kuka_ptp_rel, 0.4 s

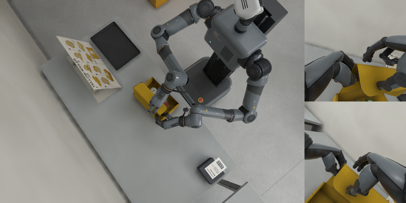R joints 62 29 -54 104 25 -83 61, 623 55 248, 24 3 -97, 94 22 24, 58, tips 17 8 124, 27 82 125, 6 82 125, -13 40 67. L joints 21 40 -22 113 47 -42 72, 635 90 201, 16 -86 -49, -99 -17 -3, 1, tips 16 -38 123, 24 -55 124, 6 -55 124, -14 -43 56. Torso joints 613. Base. Camera 792 248 1511, -13 -18 -97, -81 58 0

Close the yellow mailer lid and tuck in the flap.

R: PTP_REL {A1 4.93, A2 -3.79, A3 3.19, A4 -10.82, A5 15.14, A6 -4.75, A7 -5.64}
R: GRIP(58.0)
R: SET_thumb({thumb_x -0.1, thumb_y 1.6, thumb_z 0.0})
L: PTP_REL {A1 -0.08, A2 -0.06, A3 -0.07, A4 -0.06, A5 -0.08, A6 0.11, A7 -0.06}
L: GRIP(0.0)
SET_torso({t1 1.2})
